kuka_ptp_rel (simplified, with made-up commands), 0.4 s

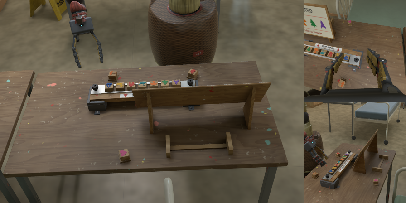R joints 78 5 49 78 52 48 71, 321 -567 217, 61 -6 -79, -9 -100 0, 80. Torso joints 255. Base. Camera 1591 -682 1160, -69 20 -70, 34 94 -7

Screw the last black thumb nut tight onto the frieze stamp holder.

END
